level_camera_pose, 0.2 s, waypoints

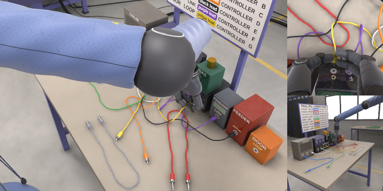R 179 829 780, 8 100 6, -58 0 81, 4, tips 0 -14 159, 15 10 161, -15 14 161. Base. Camera 874, 0 70 71, 100 0 0
R545707445508600506442500581004t500500500i500500500m500500500 B500500500

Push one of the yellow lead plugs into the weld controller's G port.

R547707446508600506442500581000t500513492i500491494m500488494
